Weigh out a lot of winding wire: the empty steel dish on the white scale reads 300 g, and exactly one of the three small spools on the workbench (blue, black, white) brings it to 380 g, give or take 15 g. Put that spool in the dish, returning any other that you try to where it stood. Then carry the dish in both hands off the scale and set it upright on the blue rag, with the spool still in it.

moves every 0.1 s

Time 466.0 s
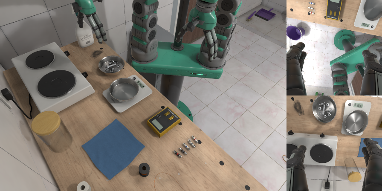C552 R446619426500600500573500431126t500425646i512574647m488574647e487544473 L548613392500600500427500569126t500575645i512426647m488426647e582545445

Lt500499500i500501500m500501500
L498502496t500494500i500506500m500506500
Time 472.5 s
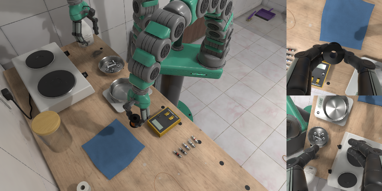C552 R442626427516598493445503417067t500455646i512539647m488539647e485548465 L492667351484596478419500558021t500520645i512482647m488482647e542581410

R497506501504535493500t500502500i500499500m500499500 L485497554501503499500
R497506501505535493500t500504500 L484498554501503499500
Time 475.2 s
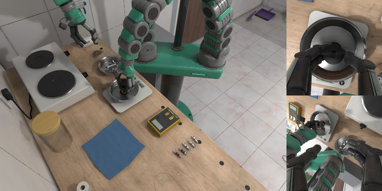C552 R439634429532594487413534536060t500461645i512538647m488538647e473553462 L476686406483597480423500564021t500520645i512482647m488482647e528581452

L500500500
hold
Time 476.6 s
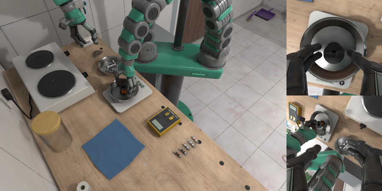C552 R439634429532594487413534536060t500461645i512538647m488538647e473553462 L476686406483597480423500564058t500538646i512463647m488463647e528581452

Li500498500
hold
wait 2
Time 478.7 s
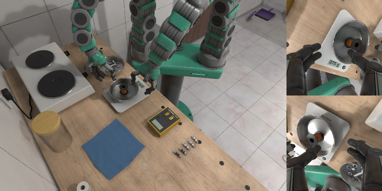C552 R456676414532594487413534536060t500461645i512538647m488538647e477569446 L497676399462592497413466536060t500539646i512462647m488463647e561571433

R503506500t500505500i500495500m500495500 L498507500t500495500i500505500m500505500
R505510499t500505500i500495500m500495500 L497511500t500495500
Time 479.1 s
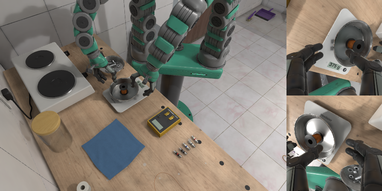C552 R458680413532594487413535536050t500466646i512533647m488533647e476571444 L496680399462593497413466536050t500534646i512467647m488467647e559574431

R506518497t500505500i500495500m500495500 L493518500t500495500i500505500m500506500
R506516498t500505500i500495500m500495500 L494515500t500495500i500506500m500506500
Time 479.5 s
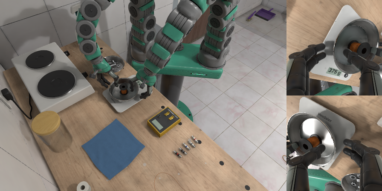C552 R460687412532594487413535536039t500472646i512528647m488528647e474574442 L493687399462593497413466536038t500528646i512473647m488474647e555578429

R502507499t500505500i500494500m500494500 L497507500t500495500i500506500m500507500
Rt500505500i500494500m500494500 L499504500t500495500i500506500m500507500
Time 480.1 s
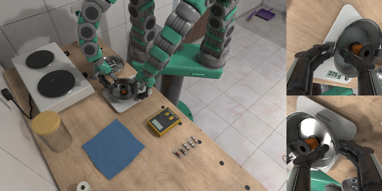C552 R461689412532594487413534536019t500481645i512517647m488517647e474575442 L493689399462593497413466536018t500519646i512483647m488486647e554579428

Rt500505500i500494500m500494500 Lt500495500i500506500m500505500
Rt500505500i500494500m500494500 Lt500495500i500506500m500505500
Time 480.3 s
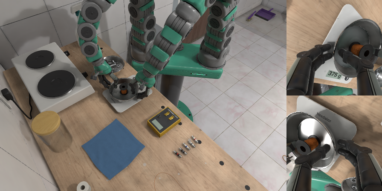C552 R461689412532594487413534536013t500484645i512514647m488514647e474575442 L493689399462593497413466536012t500516646i512486647m488489647e554579428

Rt500505500i500494500m500494500 Lt500495500i500506500m500506500
Rt500505500i500494500m500494500 Lt500495500i500506500m500505500
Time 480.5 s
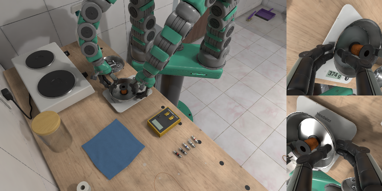C552 R461689412532594487413534536007t500486645i512511647m488511647e474575442 L493689399462593497413466536006t500513646i512490647m488492647e554579428

Rt500505500i500494500m500494500 Lt500495500i500506500m500501500
Rt500505500i500495499 Lt500495500
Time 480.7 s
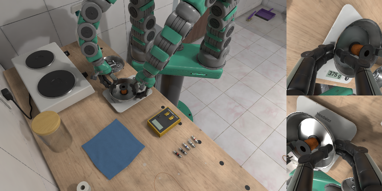C552 R461689412532594487413534536001t500489646i512508647m488508647e474575442 L493689399462593497413466536001t500511646i512493647m488493648e554579428

Rt500505500i500499499m500498499 Lt500495498i500504498m500506497
Rt500506497i500493497m500494497 Lt500485492i500512493m500516493
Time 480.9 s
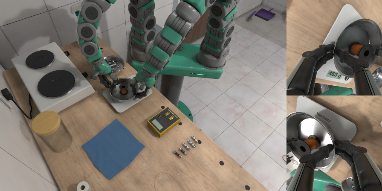C552 R461689412532594487413534536000t500490646i512508648m488507648e474575442 L493689399462593497413466536000t500510646i512494648m488492647e554579428

Rt500516491i500485493m500486493 Lt500476485i500520488m500523488
Rt500525484i500477488m500478488 Lt500473483i500522488m500525487
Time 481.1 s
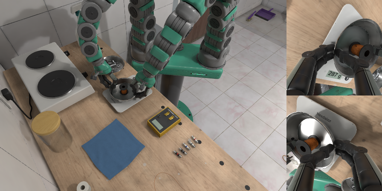C552 R461689412532594487413534536000t500491645i512507647m488506647e474575442 L493689399462593497413466536000t500509645i512495646m488494647e554579428

Rt500526483i500476487m500477487
R500499500t500526483i500476487 L500498500
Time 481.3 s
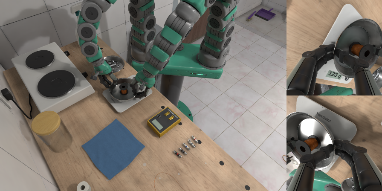C552 R461689412532594487413534536000t500492645i512506647m488505646e474575442 L493689399462593497413466536000t500508645i512495646m488494647e554579428

R500495499 L500495499
R500490497 L499490497
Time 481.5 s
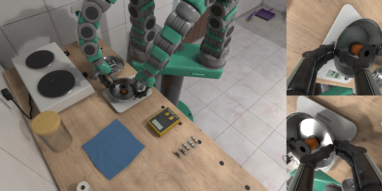C552 R461688412532594487413534536000t500492645i512506647m488505646e474575442 L493688399462593497413466536000t500508645i512495646m488494647e554578428

R499483494 L499483494
R498479488 L499479488
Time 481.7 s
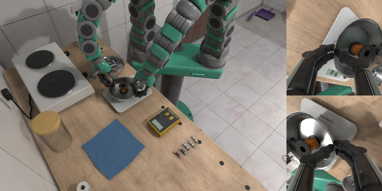C552 R461685411531594487413534536000t500492645i512506647m488506646e476573442 L493685398462593497413466536000t500508645i512495646m488494647e555577429

R497479477 L497479476e505494488
R496483465 L496483465
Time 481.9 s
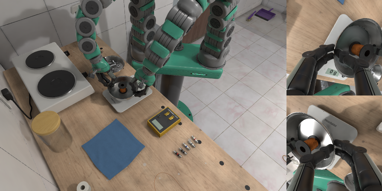C552 R460680407531594487413534536000t500492645i512506647m488505646e478572441 L492680394463593497413466536000t500508645i512495646m488494647e555575427

R494489455 L494489454
R494496451 L494495450
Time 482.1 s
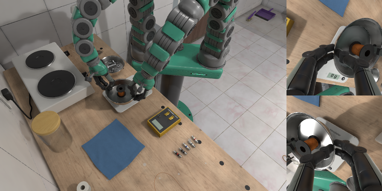C552 R459678397531594488413534536000t500492645i512506647m488505646e477573435 L491678384463593497413466536000t500508645i512495646m488494647e555576421

R494499448 L494498447
R494500447 L494500447
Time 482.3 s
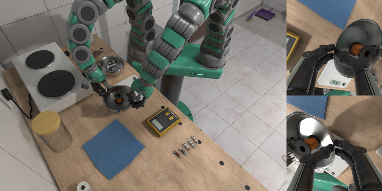C552 R458677386531594488413534536000t500492645i512506647m488505646e475575429 L490678373463593498413466536000t500508645i512495646m488494647e553579413

R493501447 L494499447
R493500447 L494500448
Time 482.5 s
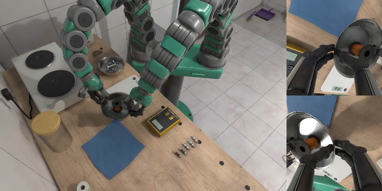C552 R456677375531594488413533536000t500492645i512506647m488505646e472578422 L488678362463593498413466536000t500508645i512495646m488494647e551583405

R493501447 L493499447
R493501448 L494501448
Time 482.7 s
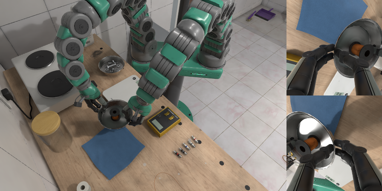C552 R455677364531594488413533536000t500492645i512506647m488505646e468581416 L487677351463593498413466536000t500508645i512495646m488494647e550587398

R493503450 L494502450
R494506452 L495506453
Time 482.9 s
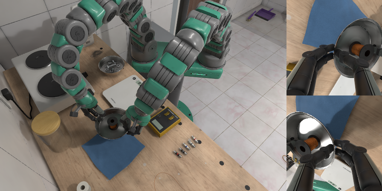C552 R454678354531594488413533536000t500492645i512506647m488505646e463585410 L486677340463593498413466536000t500508645i512495646m488494647e548593390

R495511461 L496512462
R496515472 L496514472
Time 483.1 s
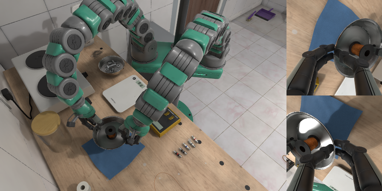C552 R453680345531594488413533536000t500492645i512506647m488505646e459590404 L485680331463593498413466536000t500508645i512495646m488494647e546599383

R496516484 L497515484
R498513492 L499513493
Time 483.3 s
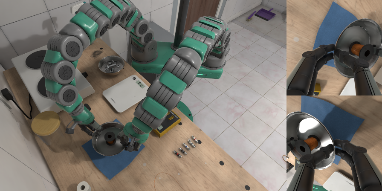C552 R452683341531594488413534536000t500492645i512506647m488505646e457593402 L484683328463593498413466536000t500508645i512495646m488494647e545604380

R499508497 L500507498
L500502500
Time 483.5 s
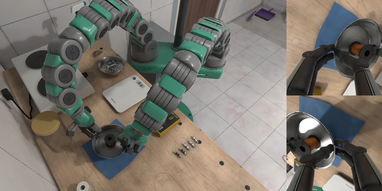C552 R452685340532594488413534536000t500492645i512506647m488505646e456595401 L484685327463593497413466536000t500508645i512495646m488494647e545605380

R499499500
hold
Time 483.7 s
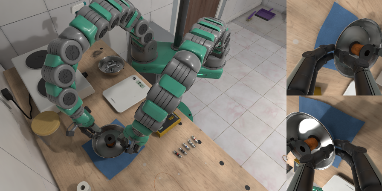C552 R452685340532594487413534536000t500492645i512506647m488505646e456595401 L484685327462593497413466536000t500508645i512495646m488494647e545605380

hold
hold
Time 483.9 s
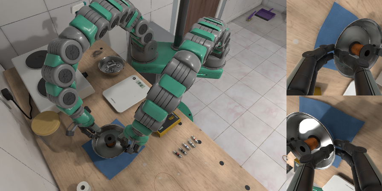C552 R452685340532594487413534536000t500492645i512506647m488505646e456595401 L484685327462593497413466536000t500508645i512495646m488494647e545605380

R500505500 L500505500
R500511500 L500511500
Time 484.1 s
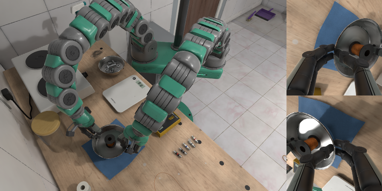C552 R452687340532594487413534536000t500492645i512506647m488505646e456595401 L484687327462593497413466536000t500508645i512495646m488494647e545605380

R500513500 L500514500
R500512500 L500513500
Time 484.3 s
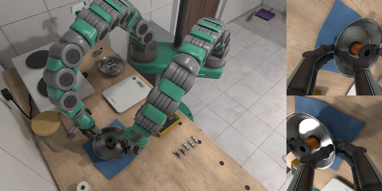C552 R452689340532594487413534536000t500492645i512506647m488505646e456596400 L484689327462593497413466536000t500508645i512495646m488494647e545606380

R500511500 L500511500
R500509501 L500508500
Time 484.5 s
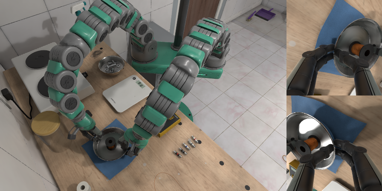C552 R452692340532594487413534536000t500492645i512506647m488505646e456598400 L484692327462593497413466536000t500508645i512495646m488494647e544608379

L500504500
hold
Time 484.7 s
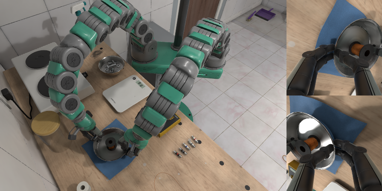C552 R452692340532594487413534536000t500492645i512506647m488505646e456598400 L484692327462593497413466536000t500508645i512495646m488494647e544608379

R500500500
hold
R500501500t500520489i500482491m500483492 L500501500t500480488i500515492m500519490
Rt500507497i500494498m500494498 Lt500493497i500505498m500507498
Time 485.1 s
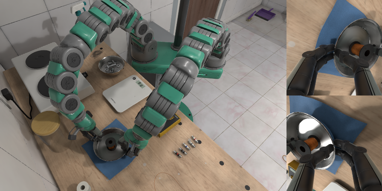C552 R452692340532594487413534536000t500492645i512506647m488505646e456598399 L484692327462593497413466536000t500509645i512495646m488494647e544608379

Rt500499500i500501500m500501500 Lt500501500i500499500m500499500
Rt500499500i500501500m500501500 Lt500501500
Rt500499500i500502500m500502500 Lt500501500i500498500m500498500
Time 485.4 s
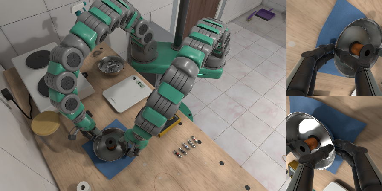C552 R452692340532594487413534536001t500490645i512508647m488507647e456598400 L484692327462593497413466536001t500511645i512494647m488493647e544608379

Rt500498500i500502500m500502500 Lt500502500i500498500m500498500
Rt500495499i500507499m500507499 Lt500505500i500493500m500493500
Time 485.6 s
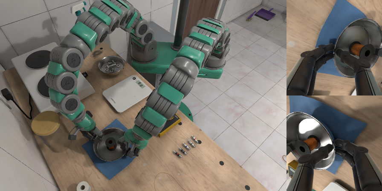C552 R452693340532594487413534536003t500489645i512509647m488508647e456598399 L484693327462593497413466536003t500512645i512492647m488492647e544608379

Rt500487499i500512499m500512499 Lt500513500i500487500m500488500
Rt500488500i500512500m500513500 Li500487500m500487499
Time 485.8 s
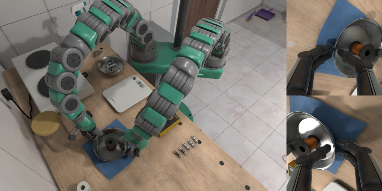C552 R452693340532594487413534536016t500482645i512515646m488515646e456598399 L484693327462593497413466536017t500519646i512485646m488485647e544608379

Rt500492500 Lt500507500i500490500
Rt500497501
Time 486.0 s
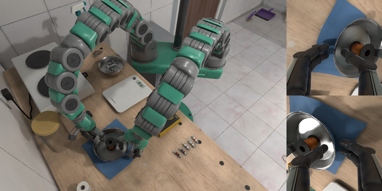C552 R452693340532594487413534536026t500477645i512521647m488521646e456598399 L484693327462593497413466536027t500523646i512479646m488479646e544608379

Ri500502500
R500499501 L501499500
R498495501e501500503 L502495500
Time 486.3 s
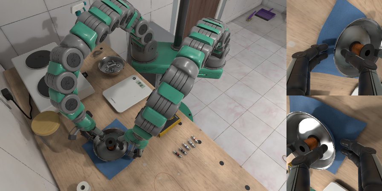C552 R452692340532594487413534536028t500476646i512522647m488522647e456598400 L484692327462593497413466536028t500523646i512478647m488478646e544608379

R497490501e500498505 L504490500
R495483503 L507482501
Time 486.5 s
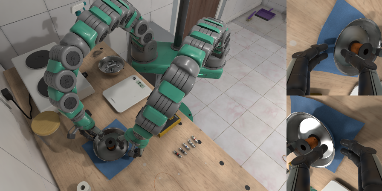C552 R451690340532594487413534536028t500477646i512522647m488522647e456598401 L485690327462593497413466536028t500523646i512478647m488478646e545607379

R493475504 L511475501
R493466507 L515466501
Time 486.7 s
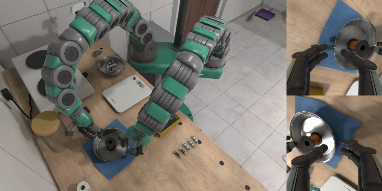C552 R450685341532594487413534536028t500477646i512522647m488522647e455595402 L487686328462593497413466536028t500523646i512478647m488478646e547603380

R495460510 L519460500
R500458514 L521457501
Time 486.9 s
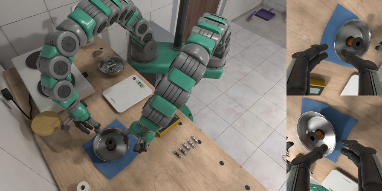C552 R449677343531594486413534536028t500477646i512522647m488522647e455590405 L491677327462592496413466536028t500523646i512478647m488478646e551598382

R503459516 L522460502
R505464515 L519465501
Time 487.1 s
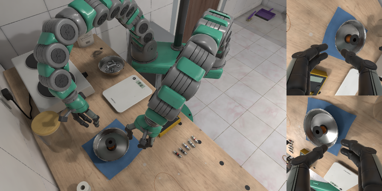C552 R449668347531594486413534536028t500477646i512522647m488522647e457584409 L495669328462592496413466536028t500523646i512478647m488478646e555593384

R505472513 L516472501
R504480510 L511480501
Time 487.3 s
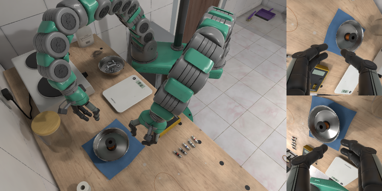C552 R450662350531594486413534536028t500477646i512522647m488522647e459580412 L499662328462592497413466536028t500523646i512478647m488478646e558589385

R502486506 L507486500
R501493503 L503493500
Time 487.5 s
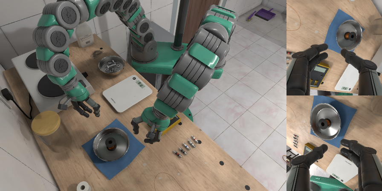C552 R451659351532594487413534536028t500477646i512522647m488522647e460578413 L501659328462592497413466536028t500523646i512478647m488478646e559588385

hold
L500500500
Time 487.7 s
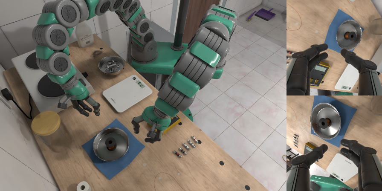C552 R451658351532594487413534536028t500477646i512522647m488522647e460578414 L501659328462593497413466536028t500523646i512478647m488478646e559588385

hold
hold
